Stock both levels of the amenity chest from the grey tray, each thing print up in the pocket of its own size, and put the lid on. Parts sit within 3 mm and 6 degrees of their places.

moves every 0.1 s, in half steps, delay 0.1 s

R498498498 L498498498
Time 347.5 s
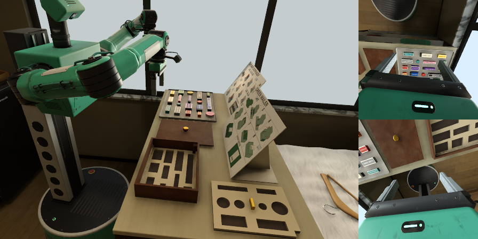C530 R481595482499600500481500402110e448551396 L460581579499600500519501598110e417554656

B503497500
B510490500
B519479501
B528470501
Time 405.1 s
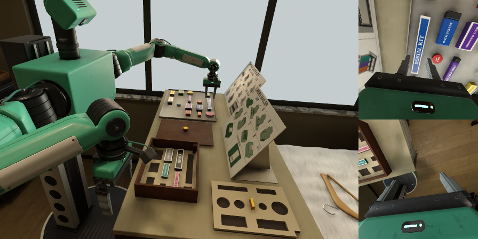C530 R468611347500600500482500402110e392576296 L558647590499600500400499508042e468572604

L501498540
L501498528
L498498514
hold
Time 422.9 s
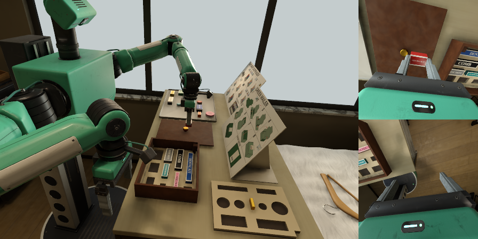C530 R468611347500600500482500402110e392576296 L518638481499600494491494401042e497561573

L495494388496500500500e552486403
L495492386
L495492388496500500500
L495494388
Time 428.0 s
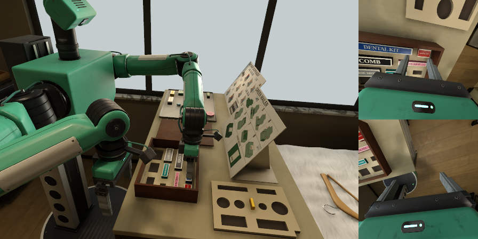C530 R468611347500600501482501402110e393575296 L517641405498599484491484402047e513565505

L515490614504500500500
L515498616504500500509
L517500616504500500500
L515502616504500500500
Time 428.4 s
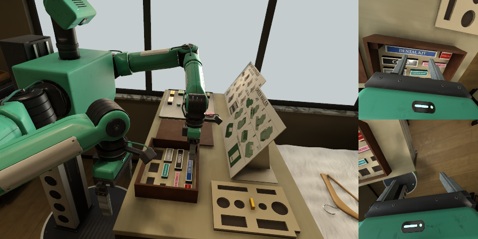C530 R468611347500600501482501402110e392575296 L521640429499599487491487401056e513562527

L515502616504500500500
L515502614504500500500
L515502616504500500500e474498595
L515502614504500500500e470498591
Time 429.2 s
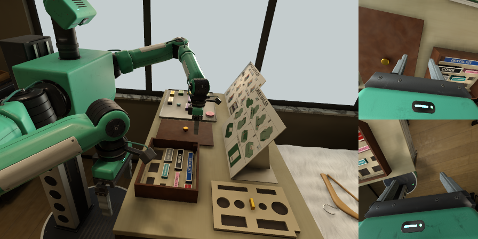C530 R468611347500600501482501402110e392575296 L528641478499600492491492401056e500563569

L515502614504500500500
L517502614504500500500
L515502614504500500500e446506567
L515502614504500500500e443506563
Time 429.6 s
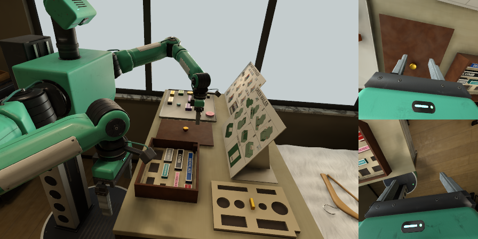C530 R468611347500600501482501402110e392575296 L532642502499600494491494401056e489565586

L515502614504500500500e445508555
L515504614504498500500
L515504614504498500500
L515508610506500500500
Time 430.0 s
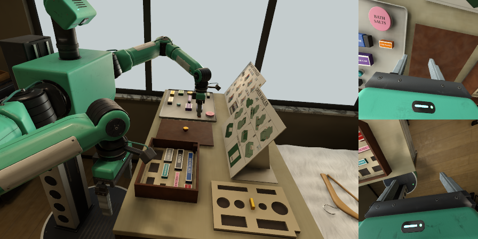C530 R468611347500600501482501402110e392576296 L535643527499600497492497400056e476568598

L514510598
L510512584504500498500
L507516558
L505516534504500500500
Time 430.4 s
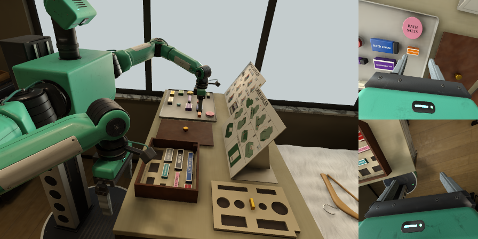C530 R468611347500600500482500402110e392576296 L538646545500600499492499400056e468571604

L502510516
hold
hold
hold
hold
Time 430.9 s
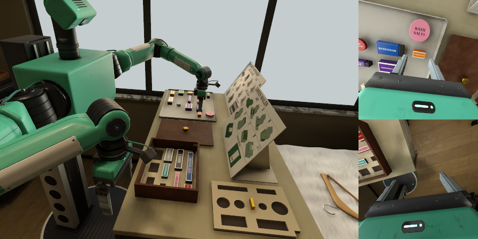C530 R468611347500600500482500402110e392576296 L538647547500600500492500400056e468572604

hold
L498498496
hold
hold
hold
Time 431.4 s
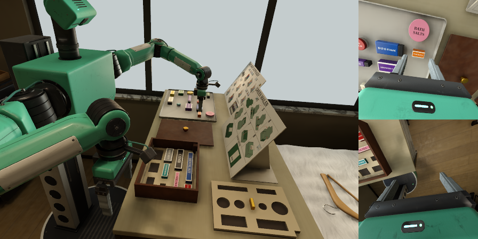C530 R468611347500600500482500402110e392576296 L538647546500600500492500400056e468572604

L498512500
L498526500498500500500e510500494
L498532500
L500530500
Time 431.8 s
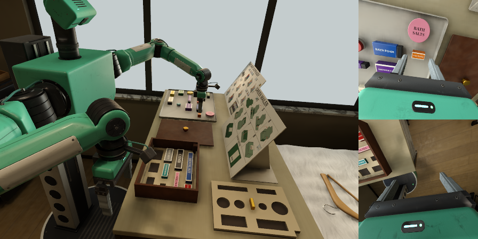C530 R468611347500600500482500402110e392575296 L538652546500600500492500400056e469572603

L498530500
L498526500
L498516500
hold
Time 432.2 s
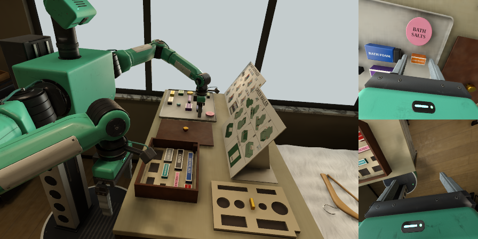C530 R468611347500600500482500402110e392575296 L539658546500600500492500400056e470573603

hold
L498498500500498500476
hold
L498498500500500500500
hold
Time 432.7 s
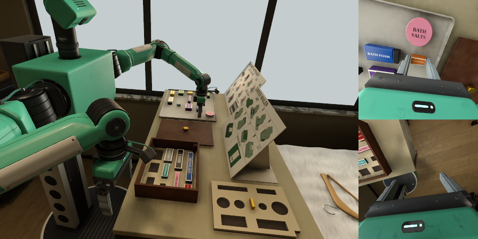C530 R468611347500600500482500402110e392575296 L539658546500600500493500400037e470573603

hold
L498498500500500500495
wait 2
L498474500
L496448496
L489430474
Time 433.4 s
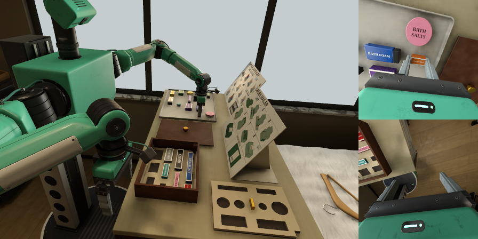C530 R468611347500600500482500402110e392575296 L539654546500600500493500400036e469572603

L481430448
L474442421e529474477
L470464407e539472469
L468478399e547474461
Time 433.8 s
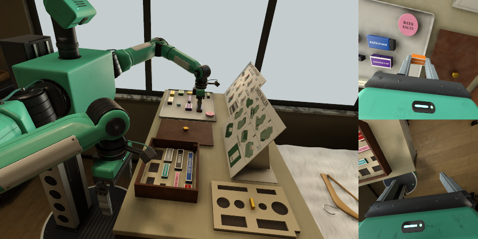C530 R468611347500600500482500402110e392575296 L534641533500600500492500400036e473568600

L466488399500500500500
L466492399
L468494399
L468496397
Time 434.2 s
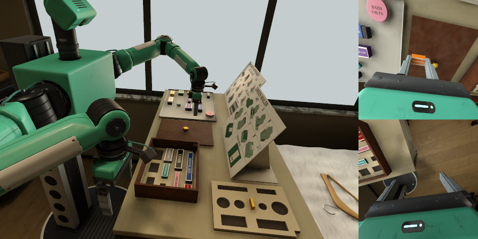C530 R468611347500600500482500402110e393576296 L528639512500600500492500400036e485564590

L468496399e558482433
L466496399e556480427
L466496399500502498500e554480423
L466496399
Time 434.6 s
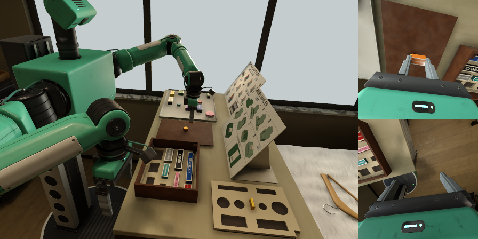C530 R468611347500600500482500402110e392576296 L521639489500600500492500400036e497560574

L468494399
L468496399
L468496399e540490407
L466496399e536490399
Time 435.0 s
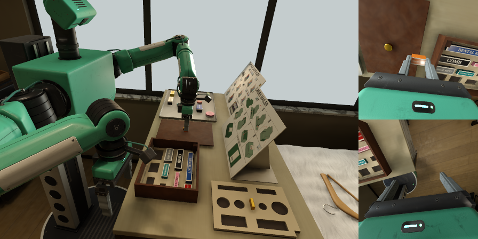C530 R468611347500600500482500402110e392576296 L514638467500600501492501400036e506558554

L466496399e530494399
L468496401e524496397
L468496401
L468494401
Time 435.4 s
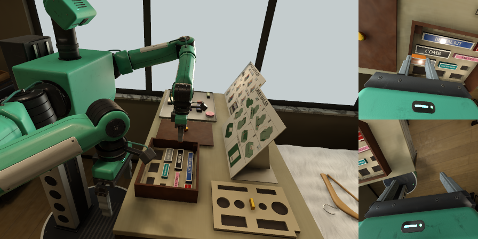C530 R468611347500600501482501402110e392576296 L507637445500600501492501400036e512556532

L466496401
L466496399
L468496399
L468496399
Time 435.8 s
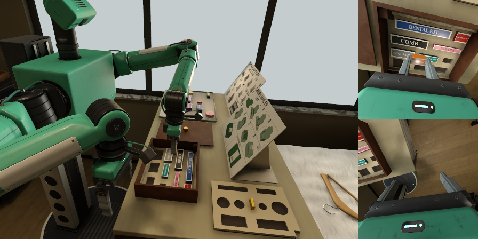C530 R468611347500600501482500402110e392576296 L501637426500600501492501400036e513557515

L468500403
L470504413
L474508427498502498500
L483512450
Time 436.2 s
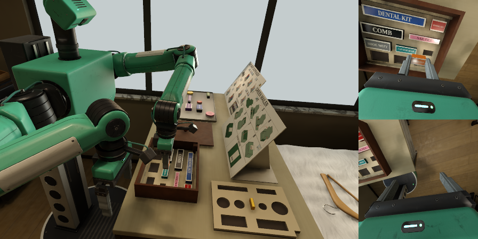C530 R468611347500600501482501402110e393576296 L493637402500600501491501400036e509560490

L489514470
L496508488
hold
hold
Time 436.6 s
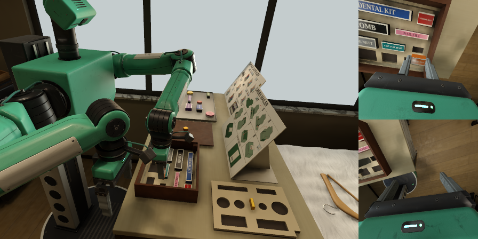C530 R468611347500600501482501402110e393576296 L491640396500600500491500400036e508562486

hold
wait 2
L498498504
hold
L500498504
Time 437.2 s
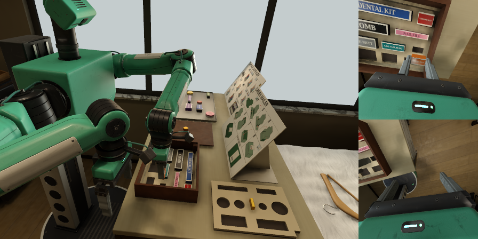C530 R468611347500600501482501402110e393576296 L491640397500600500491500400036e508562486

hold
hold
hold
L498524502500500502500
L498550502
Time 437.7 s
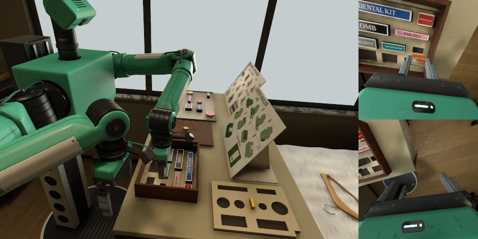C530 R468611347500600501482501402110e393576296 L492640397500600500491500400036e508563486

L498562502498500502500
L498558502
L498544502
L498530502e498512490
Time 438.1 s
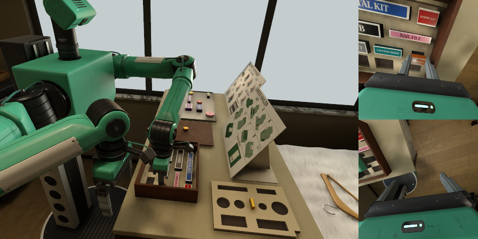C530 R468611347500600501482501402110e393576296 L492652397499600499491499400036e509569485

L498518502e498506492
L498512502
L500506502
hold
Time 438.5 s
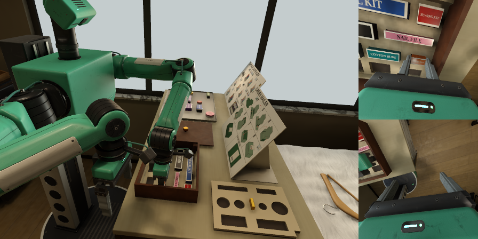C530 R468611347500600501482501402110e393575296 L491657397499600499491499400036e509571484

L498500504
hold
L498500502500500500510
L498500502500500500505
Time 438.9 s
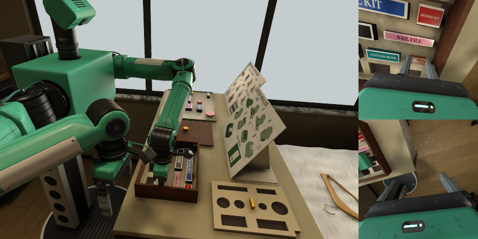C530 R468611347500600501482501402110e393575296 L492657397499600499491499400045e509571484

hold
hold
hold
hold
hold
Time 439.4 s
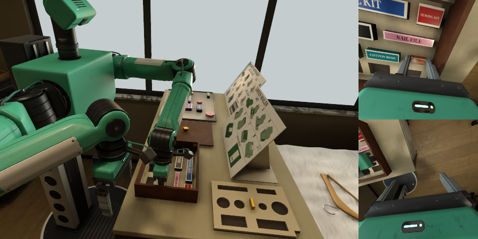C530 R468611347500600501482501402110e393575296 L491657397499600499491499400041e509571484

hold
L498472502
L498444504
L498424518
L497420540
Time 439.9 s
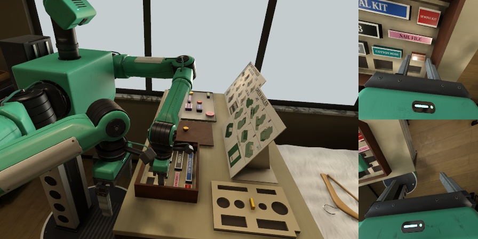C530 R468611347500600501482501402110e393575296 L491650397499600499491499400041e509568485

L500440572
L500468598
L501488612
L499496612502498500540
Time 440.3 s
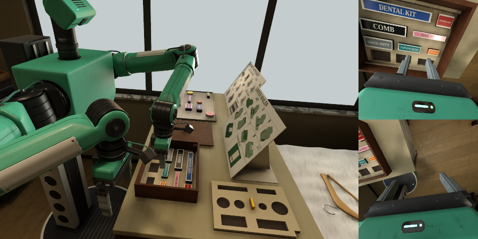C530 R468611347500600501482501402110e393575296 L492639416499600499491499400041e512558505

L499500612502498500540
L499502612500500500539
L499502614e495492606
L499502614
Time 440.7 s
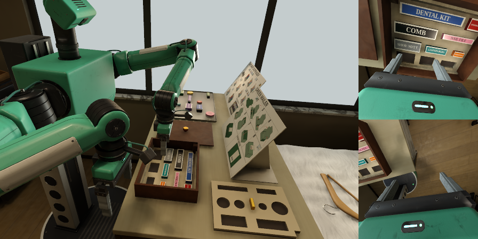C530 R468611347500600501482501402110e392575296 L492640440499600499491499400082e512556528

L501502612
L499502614
L499500612502498500500
L499500612e459502611
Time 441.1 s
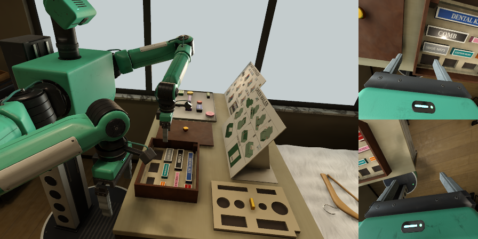C530 R468611347500600501482501402110e392575296 L492640461500600499491499400082e509556546

L501502612e449502615
L499502612e441512615
L499500610e433518612
L499502612e421520612
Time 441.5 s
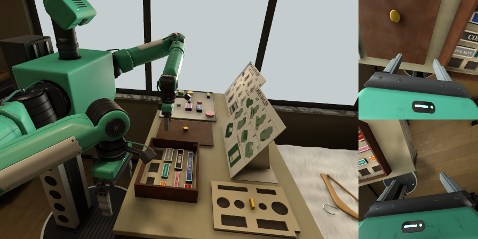C530 R468611347500600501482501402110e392576296 L492641485500600499492499400082e498558571

L501502612e410524606
L501502612e400530602
L499502610e392536597
L499500610e384542589
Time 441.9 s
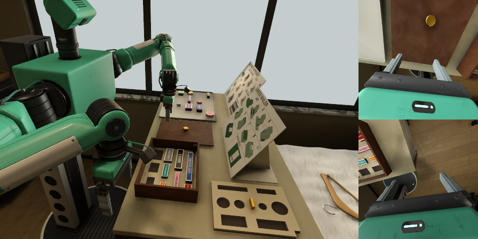C530 R468611347500600501482501402110e392576296 L493641511500600499492499400082e472565600

L499500610e380546577
L501502612
L501502612
L501502610
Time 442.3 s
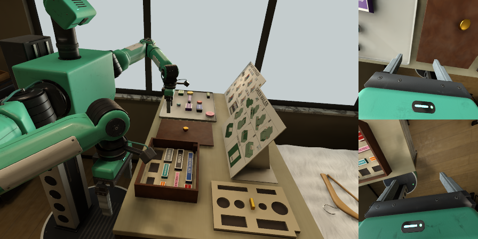C530 R468611347500600501482501402110e392576296 L493642535500600499492499400082e445577615

L501502608
L503500610
L503500612e406550508
L501500612502498500500
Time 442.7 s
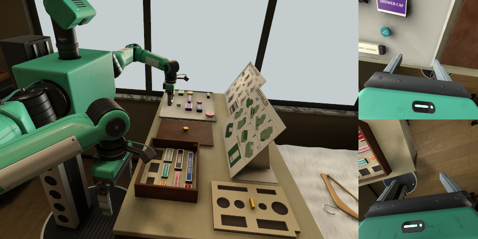C530 R468611347500600501482501402110e393575296 L493642559500600499492499400082e422588619

L501502610
L501502610e442528495
L503500610e450524495
L503500610e458520495
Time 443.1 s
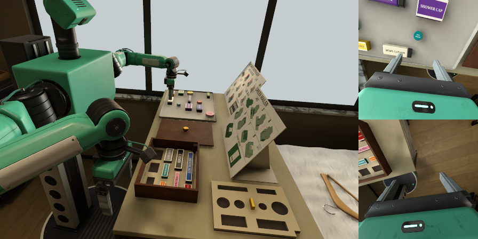C530 R468611347500600501482500402110e393576296 L494643582500600500493500400082e408595618

L501502610e468514495
L501500610e476508497
L501502610e486506496
L501506608e492502498
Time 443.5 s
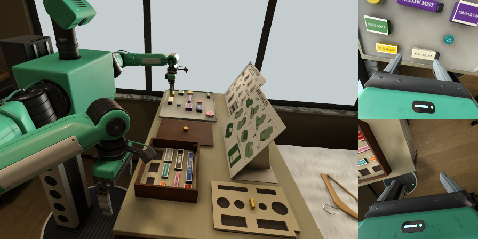C530 R468611347500600500482500402110e393576296 L494643606500600500493500400082e402597617

L502508596e498498500
L500512582e504496502
L501512554e506496502
L501514532e504500500
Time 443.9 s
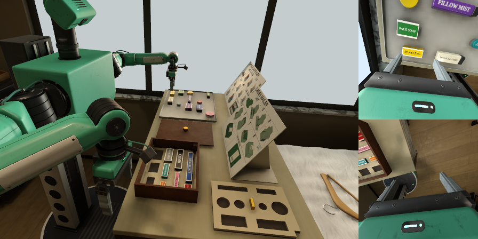C530 R468611347500600500482500402110e393576296 L494646623500600500493500400082e401597617

L500508514
L498502504500498500500
hold
hold
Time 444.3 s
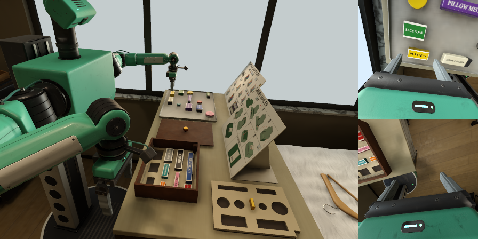C530 R468611347500600500482500402110e393575296 L494648626500600500494500400082e402597617

hold
hold
L498498498
L498498496
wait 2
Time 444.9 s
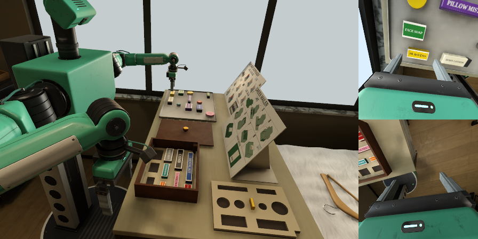C530 R468611347500600500482500402110e393575296 L494648625500600500494500400082e402597617

hold
L498522500500502500500
L500544502
L500544502500502500500
L500532500e502504500
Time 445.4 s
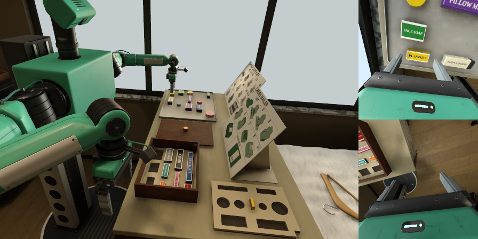C530 R468611347500600500482500402110e393575296 L494654625500600500493500400082e402596617

L498516498
hold
hold
L498498500500500500476
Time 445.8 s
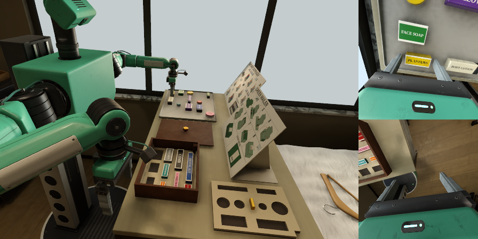C530 R468611347500600500482500402110e393576296 L494657625500600500492500400082e402597617

hold
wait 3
L498498500500500500495
hold
hold
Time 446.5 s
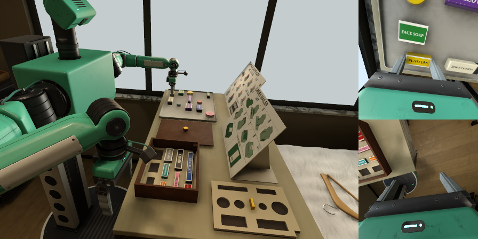C530 R468611347500600500482500402110e393576296 L494657626499600500492500400062e402597617

L498474498
L498448492
L501440460e500502500
L502446424e506504500
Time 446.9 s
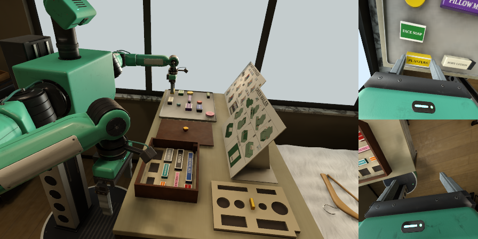C530 R468611347500600500482500402110e393576296 L495649622500600500492500400062e402597617

L506460400e512498502
L505476392500500500500e518492504
L505488388e522490505
L503492388e530488505
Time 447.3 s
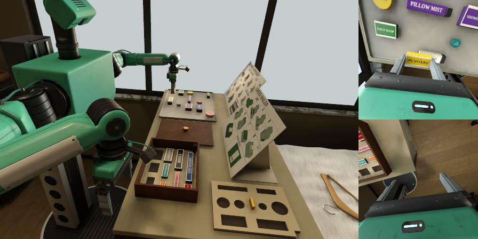C530 R468611347500600500482500402110e393576296 L496643600500600501492501400062e405596617

L503494388e540484505
L501494388e546480505
L499494388e552474505
L499494386e560470505
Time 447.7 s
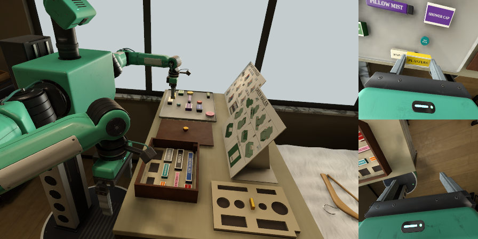C530 R468611347500600500482500402110e393575296 L497642576499600501492500400062e415592619

L499494388e570464502
L499494388e584458496
L497494388
L497494388
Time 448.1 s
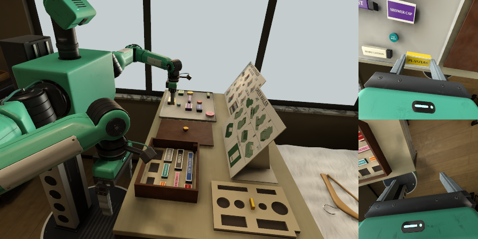C530 R468611347500600500482500402110e393576296 L497642555499600500492500400062e427585618

L497494388500502498500
L497494390
L495494388e621442449
L493494388e619438441
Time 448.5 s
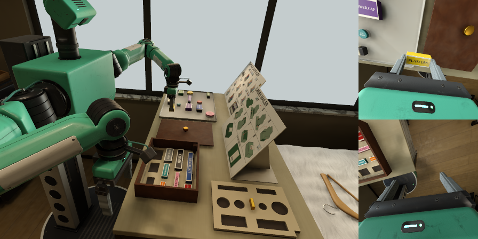C530 R468611347500600500482500402110e393575296 L496641528500600501491501400062e456572610

L493492388
L491494388
L491494390
L491494388e602462400
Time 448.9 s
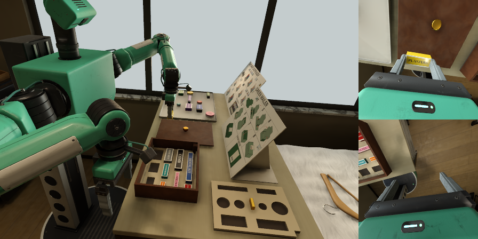C530 R468611347500600500482500402110e393576296 L494640504500600501491501400062e481562593

L489494388e593464392
L489494390e583474386
L489494388e575484382
L487494390e563486380
